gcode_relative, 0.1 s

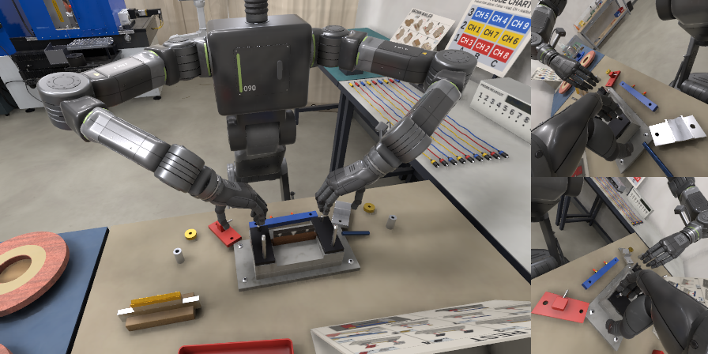R 415 -120 123, 4 1 -100, -27 96 0, 56, tips 15 11 124, 21 83 125, 4 83 125, -12 83 122, -27 85 109. L 414 128 124, 3 -1 -100, 25 97 0, 56, tips 15 -11 124, 21 -83 126, 4 -82 126, -12 -83 122, -27 -85 109. Base. Camera 895 -127 638, -77 11 -63, 17 98 -3

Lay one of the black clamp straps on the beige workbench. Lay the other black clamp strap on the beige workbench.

T1 G91 G1 X15.6 Y10.8 Z1.3 A0.2 B0.6 C-4.1 S56.8
T2 G91 G1 X15.7 Y-12.2 Z0.7 A0.3 B0.6 C4.1 S56.6
